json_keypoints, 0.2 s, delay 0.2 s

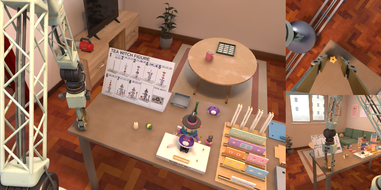R 516 173 30, 0 0 -100, 87 49 0, 56. Camera -125 -415 956, 70 27 -66, 38 -92 3
{"arm": {"points": [516.3, 173.5, 150.0, 482.9, 155.1, 30.1, 548.9, 191.9, 29.8]}}

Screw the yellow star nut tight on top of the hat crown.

{"arm": {"points": [516.3, 173.6, 149.9, 496.5, 162.8, 29.9, 535.4, 184.4, 29.8]}}
